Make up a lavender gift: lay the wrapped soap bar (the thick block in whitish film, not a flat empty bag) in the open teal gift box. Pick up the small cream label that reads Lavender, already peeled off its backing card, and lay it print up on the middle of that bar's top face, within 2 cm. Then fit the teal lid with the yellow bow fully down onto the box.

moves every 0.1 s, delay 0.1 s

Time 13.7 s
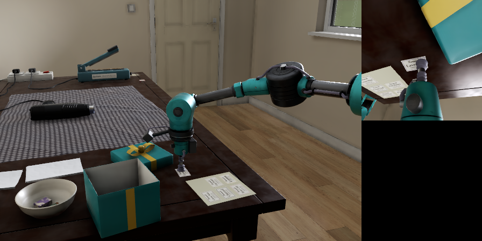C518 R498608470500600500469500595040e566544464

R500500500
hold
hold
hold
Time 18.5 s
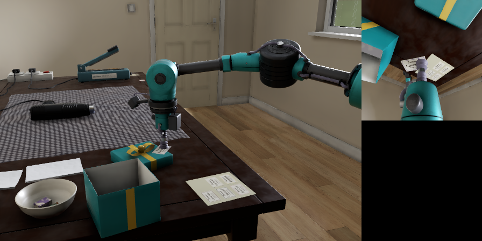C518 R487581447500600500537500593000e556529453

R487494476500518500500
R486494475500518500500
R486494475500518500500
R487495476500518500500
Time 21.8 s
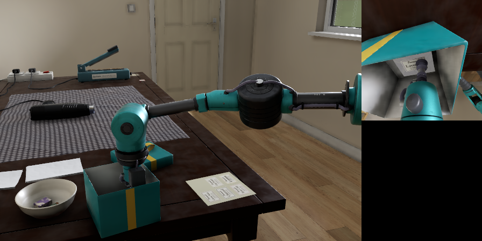C518 R472601419500600500588500547040e541545427

R500496500
R500490500
R500480500
R500470500
R500463500
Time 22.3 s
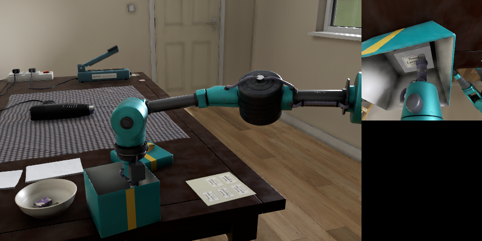C518 R472594419500600500588500547040e542540428

R500460501
R500465503
R500475505
R500486505
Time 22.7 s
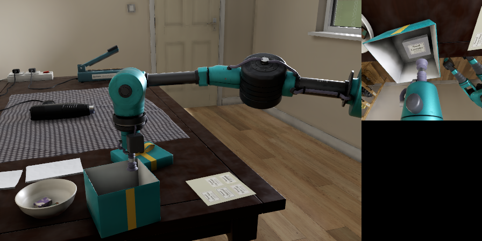C518 R472580420500600500588500547040e542534428

R500495503
hold
hold
R502501509501499500500
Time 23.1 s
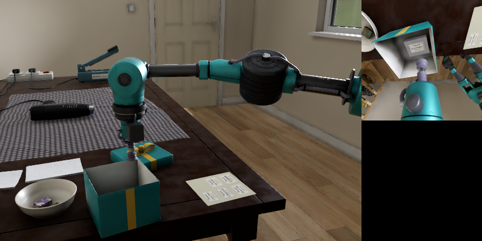C518 R472576421500600500588500547040e542532428

R505502519501498500500
R508504531501496501500
R510505540501495502500
R512505546501495502500
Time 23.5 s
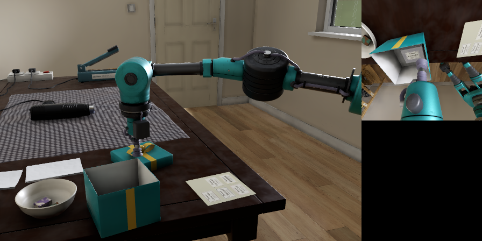C518 R475578432499600501586500550040e544532434

R513505548502494502500
R513505548502494502500
R513505548502494502500
R513506548502494502500
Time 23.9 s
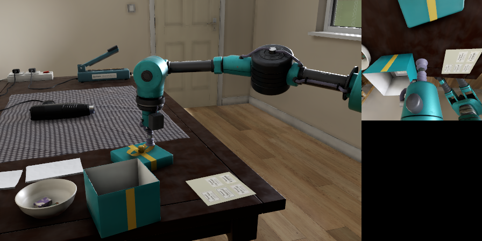C518 R480580453495600503582502558040e551532446

R513507548502494502500
R512510545502494502500
R510513540502494502500
R508514530501496502500
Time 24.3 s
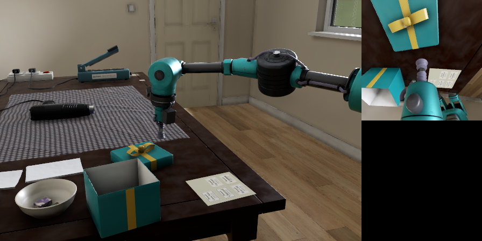C518 R485584475491599506575503566040e557536455

R505514519501498501500
R502510509501498501500
R500506502
R500503501
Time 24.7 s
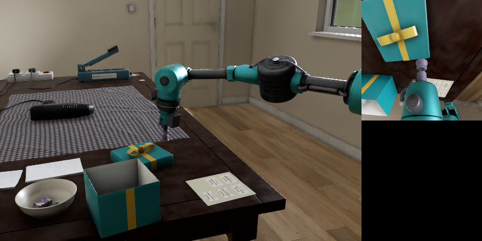C518 R487589481490599506573503568040e558539456

R500501500
hold
hold
R499509500
R498519500500500500460
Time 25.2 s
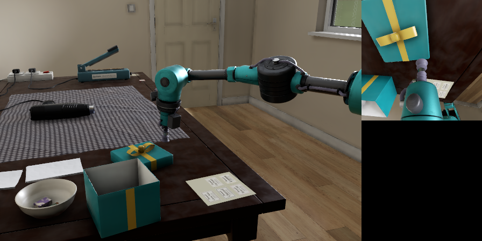C518 R487590481489599506573503568040e557540456

R498523500500500499500
R498522501
R499517501
R499511500
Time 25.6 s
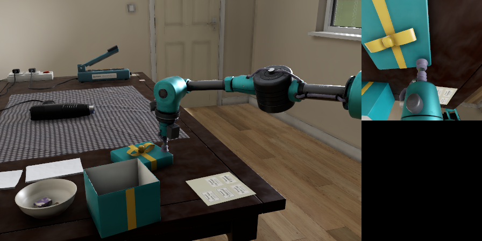C518 R486599481490599506573503568000e555547452

hold
R500503499
R500503500
hold
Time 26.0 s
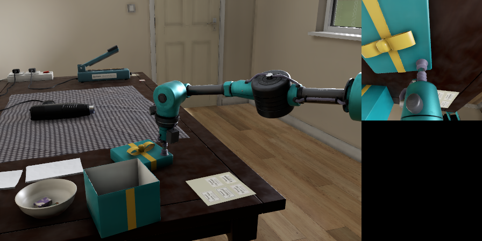C518 R486600481490599506573503568000e554547451

R500502500
R500495500
R499485499
R499470496499501500500
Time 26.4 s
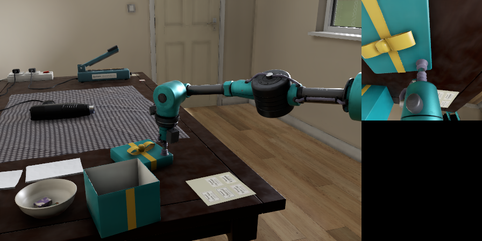C518 R486599481490599506573503568000e555545452

R500460490499502500500
R500458481499503500500e510465509
R499461470499503500500e509466506
R498469461499503500500
